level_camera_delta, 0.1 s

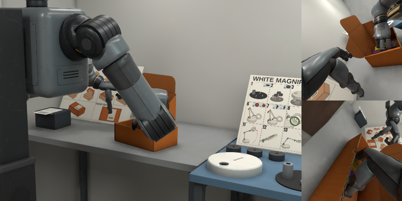R -19 478 1661, 20 95 23, -70 -3 71, 96, tips 16 -13 121, 29 108 123, 6 107 124, -13 40 67. L -123 381 1854, 40 91 -6, -90 41 13, 96, tips 17 13 122, 29 -106 123, 6 -107 125, -13 -40 67. Base. Camera 494, 0 19 98, 100 -1 0

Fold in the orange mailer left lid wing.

R499516499497500500493t505505501i500501499m500500500r500500500 L501502503500500500500t500500501i500500500m500500500r500500500 B500500500
